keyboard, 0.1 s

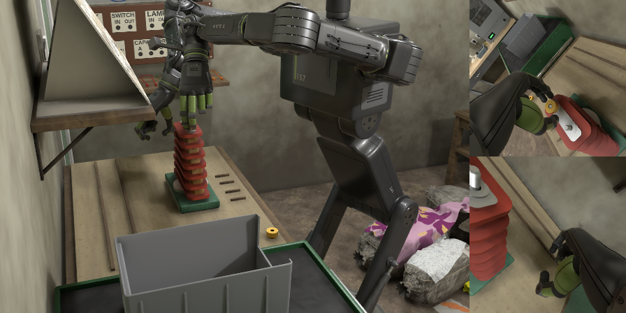R -219 512 1309, -1 100 0, -80 0 -61, 23, tips 17 20 106, 17 73 107, 6 44 74, -10 40 66, -22 39 59. L -110 411 1170, 0 100 0, -1 0 100, 32, tips 15 -23 124, 24 -70 125, 6 -70 125, -10 -40 66, -21 -39 59. Base. Camera 630, 0 40 92, 100 1 0

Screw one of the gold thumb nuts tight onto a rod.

L> a1 q1
